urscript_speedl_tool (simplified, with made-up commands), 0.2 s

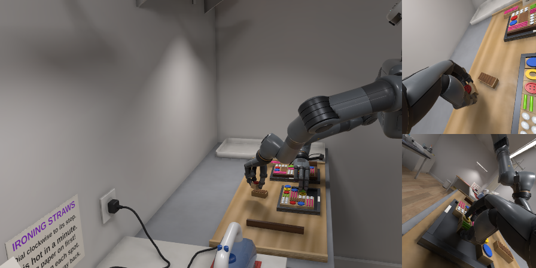R 412 655 1520, -13 88 -45, -24 -47 -85, 35, tips 17 21 124, 26 73 125, 6 73 125, -13 40 66. L 211 617 1488, -1 100 0, 52 0 -85, 27, tips 17 -26 124, 26 -69 125, 6 -69 124, -14 -42 57. Base. Camera 709, -1 26 97, 100 3 0

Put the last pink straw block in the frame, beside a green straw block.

right: speedl(in_tool([0.005, 0.019, -0.061, 0.00, 0.00, 0.00]), a=5)
right: rq_move(161)
right: set_thumb([0.003, -0.005, 0.000])
right: set_index([0.000, 0.000, 0.000])
right: set_middle([0.000, 0.000, 0.000])
right: set_ring([0.001, -0.002, 0.006])
left: speedl(in_tool([0.000, 0.000, 0.000, 0.00, 0.00, 0.00]), a=5)
left: rq_move(222)
left: set_thumb([0.000, 0.000, 0.000])
left: set_index([0.000, 0.000, 0.000])
left: set_middle([0.000, 0.000, 0.000])
left: set_ring([0.000, 0.000, 0.000])
set_base([0.000, 0.000, 0.00])
